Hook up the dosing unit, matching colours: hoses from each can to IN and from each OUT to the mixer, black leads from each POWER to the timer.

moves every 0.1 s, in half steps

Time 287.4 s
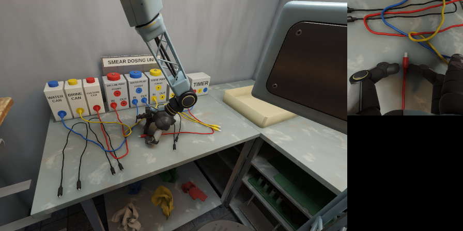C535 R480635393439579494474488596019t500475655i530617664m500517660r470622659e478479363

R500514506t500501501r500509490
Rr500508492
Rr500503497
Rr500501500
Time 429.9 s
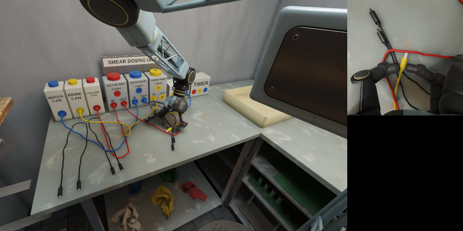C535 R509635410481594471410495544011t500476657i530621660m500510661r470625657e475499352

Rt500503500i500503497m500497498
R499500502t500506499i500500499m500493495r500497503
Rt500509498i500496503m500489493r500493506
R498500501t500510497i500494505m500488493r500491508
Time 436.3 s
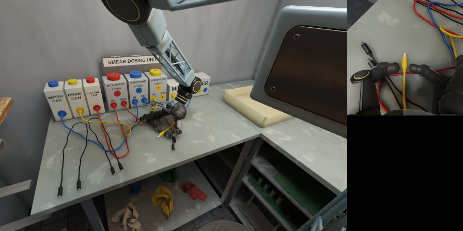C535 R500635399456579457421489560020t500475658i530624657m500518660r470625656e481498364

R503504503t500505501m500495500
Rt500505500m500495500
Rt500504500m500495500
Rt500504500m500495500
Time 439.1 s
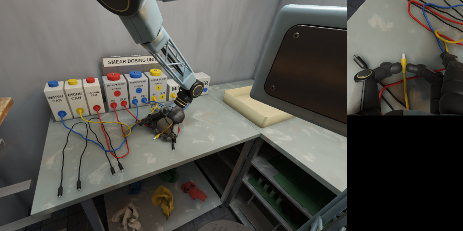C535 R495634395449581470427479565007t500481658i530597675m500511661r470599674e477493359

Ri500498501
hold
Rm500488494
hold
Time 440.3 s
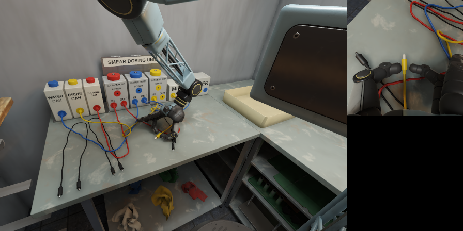C535 R496635396453580463424484563017t500480657i530618663m500520660r470624658e478494360

R507508506489490495500t500496502i500505496e508522509
R503508503t500496502i500505496e507518506
R503508503498498501500i500505496
Rt500495503
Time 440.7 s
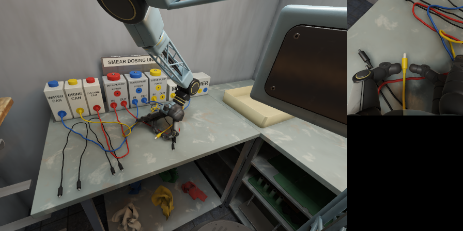C535 R497635396455579458421488561017t500479656i530622659m500520660r470625657e479497361

Rt500495504
hold
R502508501i500501499
Rt500495505
R504504501
R503500503
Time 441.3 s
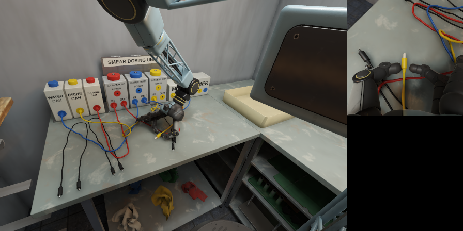C535 R497635396455579458421488561018t500479657i530625657m500520660r470625657e479497361

R505500504t500495504
R506502502
R504508501
R502512501
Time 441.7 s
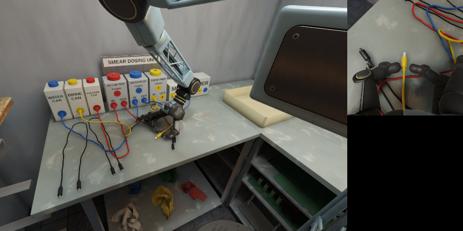C535 R497635397455579458421488561019t500477659i530625657m500520660r470625657e479497362

R502512501
R502512501
hold
Rt500497503
R502510501502500501500
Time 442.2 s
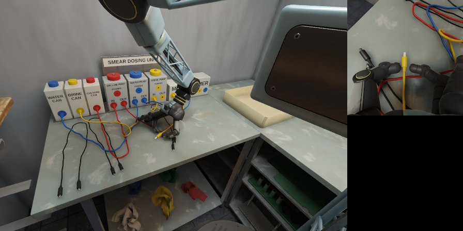C535 R497635397456579458422488561019t500478658i530625657m500520660r470625657e479497362

R502506501502510501500
R502500501500524500500
R502498501499528502500t500497502
R500500500499524502500
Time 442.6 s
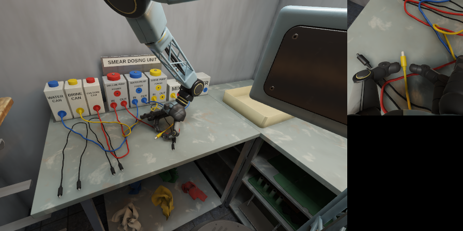C535 R498635398450579465432489573020t500477660i530625657m500520660r470625657e480494364

R501504498500514500500
R500508500502506501500
R498510499t500499500e499510496
R498510499
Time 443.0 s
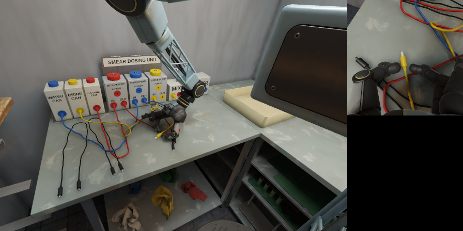C535 R498635397448579468436488576020t500477658i530625657m500520660r470625657e480493364

Rt500499501
R499510502
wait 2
R498504501t500499503
R498500501
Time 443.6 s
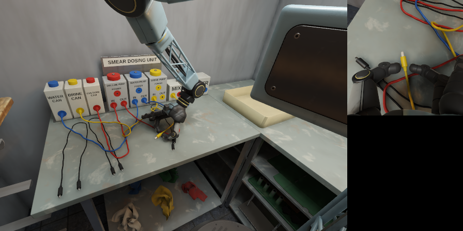C535 R498635397448579468436489576019t500478657i530625657m500520660r470625657e480494364

R498498499
R496500499t500500502
R496506499
R498512499
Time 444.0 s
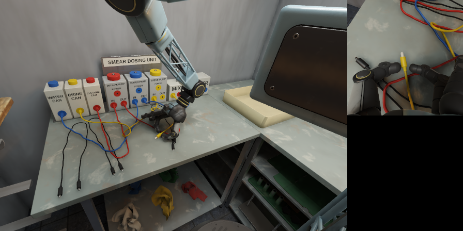C535 R497635397448579468436488576019t500478659i530625657m500520660r470625657e480493364

Rt500500501
hold
hold
Rt500502501m500497500
Rt500504500m500495500
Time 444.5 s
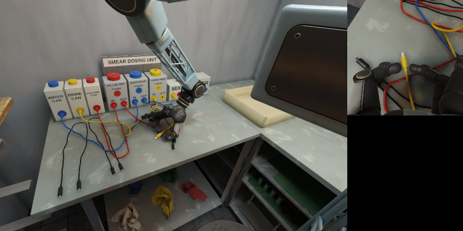C535 R498635397448579468436489576017t500479658i530625657m500520660r470625657e480493364

hold
Rm500495500
Rt500502501m500495500
Rt500498501i500499501m500498499
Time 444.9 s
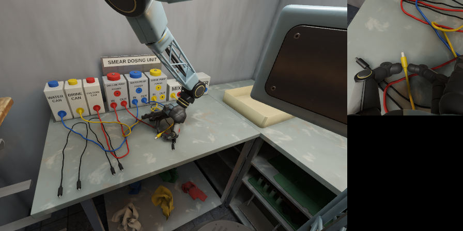C535 R498635397448579468436489576010t500482657i530625657m500515660r470625657e480494364

Rt500499500i500495505m500497498r500496503
Ri500493506r500493506
Rt500502500i500492506m500496498r500492506
Ri500495504m500497499r500492506
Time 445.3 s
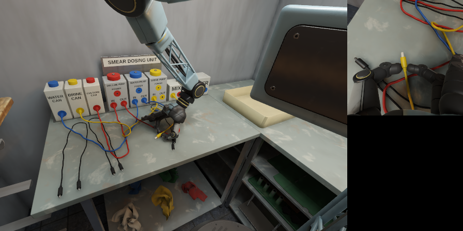C535 R497635397448579468436488576010t500480656i530616664m500514659r470622660e480494364

Ri500498501r500492506
Ri500501499r500492506
hold
Rr500492506
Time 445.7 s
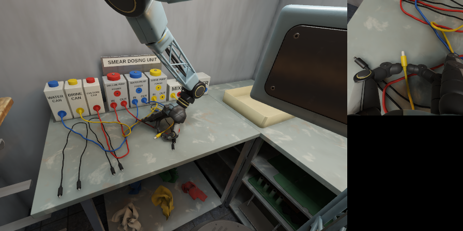C535 R497635397448579469436487576008t500481656i530610669m500513659r470619661e480494364

Rt500502500m500497499
R498498499t500506498i500505496m500491495
R498484501t500511495i500504497m500483490r500492506
R496466505501502504500t500514492i500502499m500479486r500492506e498478501
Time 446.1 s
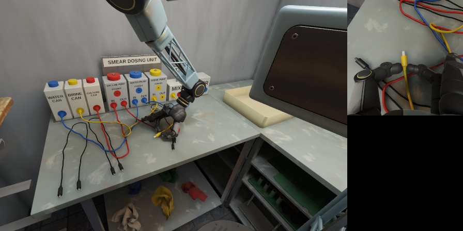C535 R497634397448579469436487576008t500482657i530610669m500513659r470615665e480492364

R495450511504506509500i500501500m500479487r500492505e497464503
R496440522505512512500t500514492i500499500r500492505e506458516
R493432538508520517500t500513493i500498501m500481489r500492505e511448526
R496438551508532515500t500514492m500479487r500492505e519448535
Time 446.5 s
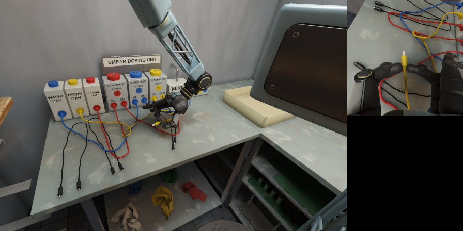C535 R496621402438576478445478580007t500482657i530606672m500513660r470605671e480483366

R499446560505542512500t500515491i500502499m500477486r500492504e520448537
R505458568504548509500e523452536
R513470570503552505500e521458529
R516478573500556500500t500516491m500476484r500497501e520458525
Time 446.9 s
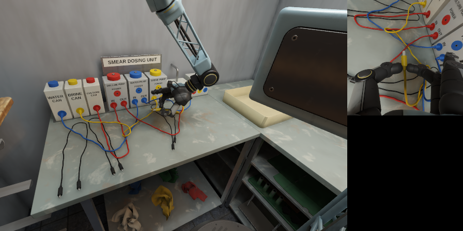C535 R497612417430571504477473593007t500482658i530606671m500513660r470597675e485472374

R517486572498556499500e519460522
R520492568498556499500e516466517
R518500566498556499500e510472509
R515504563496556499500e508474507
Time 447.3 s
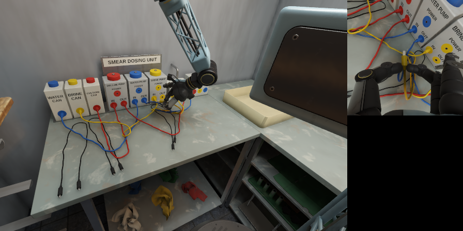C535 R501610433437572531518475595007t500482658i530607671m500513660r470595676e488464378

R514508560497556497500e504474501
R512514558497556497500e499482496
R507518554497556497500e495488490
R504524551495556496500e491496487
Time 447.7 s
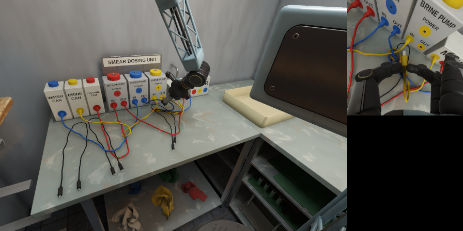C535 R504612447455573551555478580007t500482658i530607671m500513660r470595676e489460379

R502530551495556496500e485504481
R496536549495554494500
R488538549493550494500
R484532539493538496500
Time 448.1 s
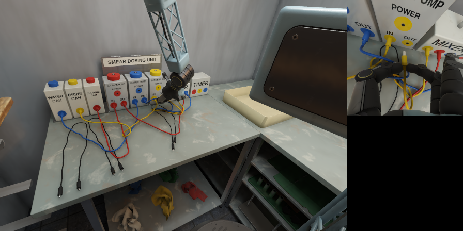C535 R504620459482577561584480550007t500482658i530607671m500513660r470595676e488462377

R487524532492526498500
R490514520497514497500
R493504510499506498500
Rr500499500
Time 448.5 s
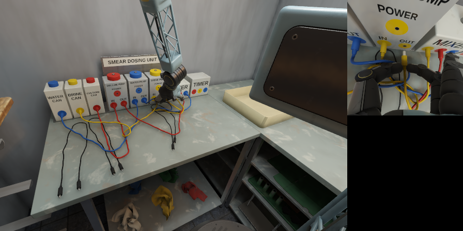C535 R502623462488579560588481543007t500482658i530607671m500513660r470595676e488463377

R499500502t500513493i500499500m500480489r500498501
Rt500509495i500499501m500486492r500496502
Rm500487493r500498501
Ri500504498m500486492r500501500
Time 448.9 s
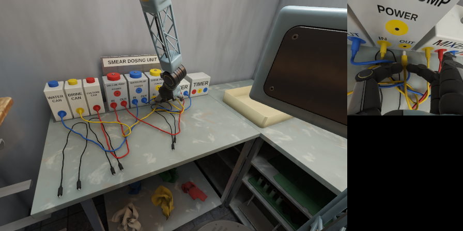C535 R502623463488579560588481543007t500483659i530603673m500513661r470592677e488463377

R499500502t500512493i500505497m500481488r500503499
Rt500513493m500480488
Rt500513492
hold
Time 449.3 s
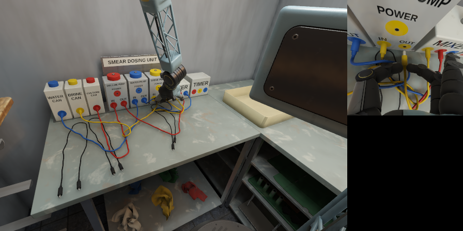C535 R502623463488579560588481543007t500483659i530608670m500513661r470594677e488463377

Rm500479487
hold
Ri500507495r500504498
Ri500510492r500518490
Ri500510492r500523486
Ri500509493r500522485
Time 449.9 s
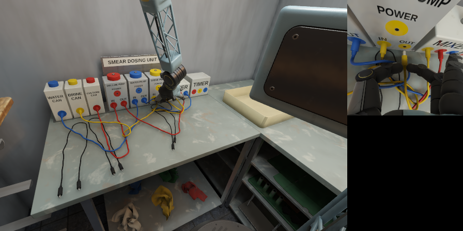C535 R502623463488579560588481543007t500483659i530613666m500513661r470609669e488463377

Rr500517486
Ri500508493r500511491
Ri500508492
hold
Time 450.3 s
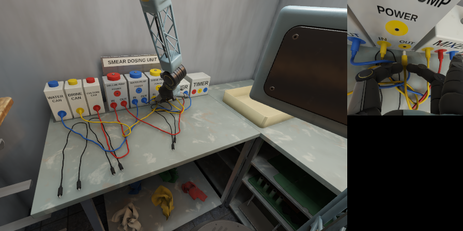C535 R502623463488579560588481543007t500483659i530620661m500513661r470626655e488463377

Ri500507494
hold
hold
R498512508507502510500
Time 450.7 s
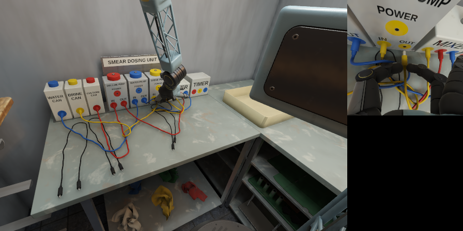C535 R502623463488579560588481543007t500483659i530625657m500513661r470626655e488463377

R496520513515504521500e496550501
R498516514512502516500e498540501
R494504513
R495500511
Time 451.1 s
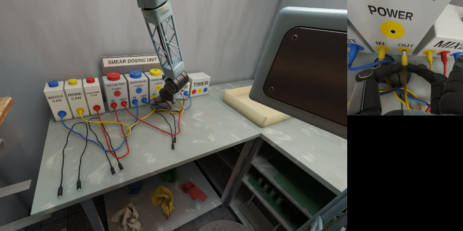C535 R501625466482573566591487540007t500483659i530625656m500513661r470626655e488470378

R495502509
R496500507
R497500503
hold
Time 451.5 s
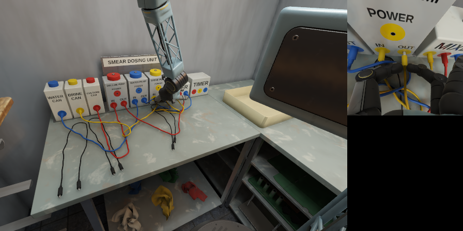C535 R500626467482573566591486540007t500483659i530625656m500513661r470626655e488470378

hold
R496498507
R495496511
R495498511
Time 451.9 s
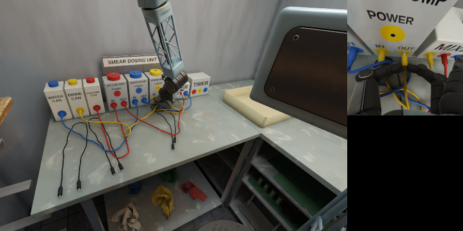C535 R500625468482573566591486540007t500483659i530625656m500513661r470626655e488470379

R492498512
hold
R496500507
hold
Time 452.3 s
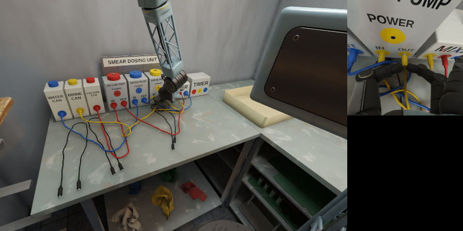C535 R500625468482573566591486540007t500483658i530625656m500513661r470626655e489470379

hold
hold
R498500506t500499499i500499500m500503499r500498502
R499500504t500497499m500505498
R499500502i500501499m500506498
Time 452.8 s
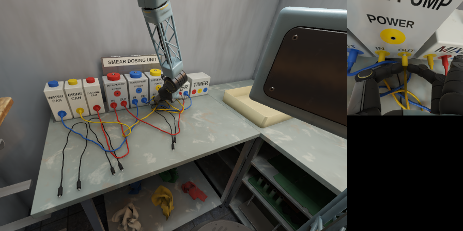C535 R500625469482573566591487540010t500482657i530621660m500515659r470625657e489470379

R500500500502500499500t500497500i500503497
R502502494517496499500i500503497m500501501
R503506490533492501500i500504496m500499501
R506508487544490500500t500498501e447614411
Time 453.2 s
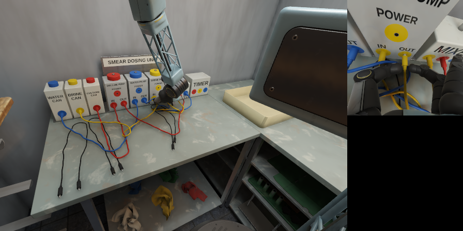C535 R500625468479565573589482541014t500481657i530620661m500518660r470625657e484478372

R508508488546490499500t500498501i500505496e456626408
R506508487536492498500i500505496e474598432
R505508491521496498500t500498501e488560461
R503506497511498499500i500501499e494534477
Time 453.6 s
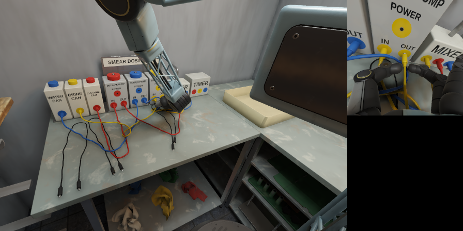C535 R501626467475546585587472540013t500481657i530624658m500517660r470624657e478496360

hold
Rt500499502
hold
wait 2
Rt500502500m500498500
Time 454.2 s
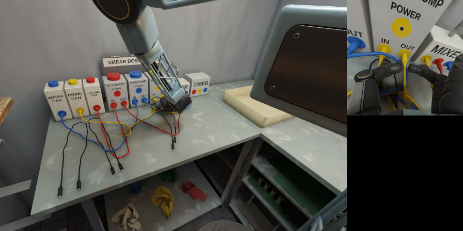C535 R501626467475545586587472541013t500481659i530624658m500517660r470624657e478498359

Rt500505499m500495500
Rt500505499
Rt500505500m500495500
Rm500495500
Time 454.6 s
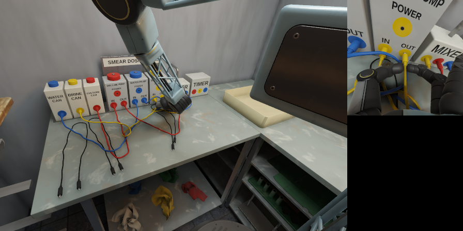C535 R500626466474545586587472541004t500485658i530624658m500513660r470624657e478498358

Rt500504500m500495500
Rt500504500m500494500
Rt500502499m500499499
R499502504t500504497i500499500m500493496r500499501
R497502512i500499501r500498502
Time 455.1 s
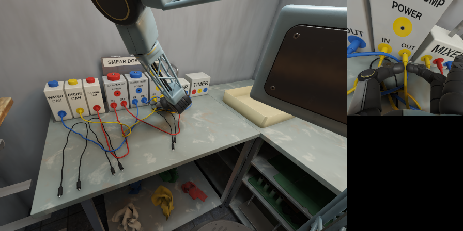C535 R500626467475545586587471541002t500486658i530621660m500512661r470624658e478498358

R492500519i500499501r500497502
R490498526i500501499
R487496530t500505498m500492497r500498501
R486494527i500499501m500491497r500496503
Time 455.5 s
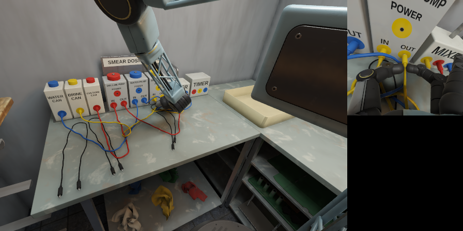C535 R500626468474545585586471541003t500485657i530621660m500512659r470621660e478498360

R486494527t500506499i500498502m500490497r500496504
R487498530
R489500532t500507498m500489496r500496503
R487498532m500488495r500500499
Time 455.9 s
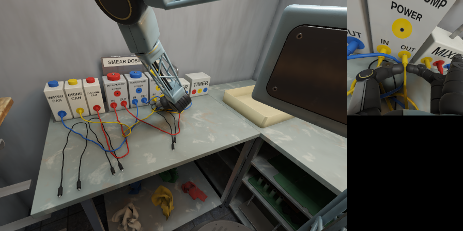C535 R500626468474545585586471542003t500485656i530619662m500512659r470617664e478498360

R485496531
Rt500509498m500487495r500497502
R488498528
R492498521i500499501m500485494r500496503
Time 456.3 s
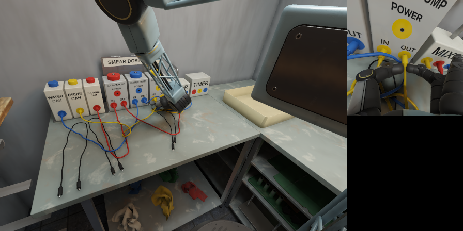C535 R500626468474545585586471542003t500485656i530619662m500512659r470617663e478498360

R494498515t500510498r500496503
R494498513t500510497m500484493r500496503
hold
Rt500511495i500499501m500483491r500496503
hold
R493500517t500512495m500481490r500495503
R491500522
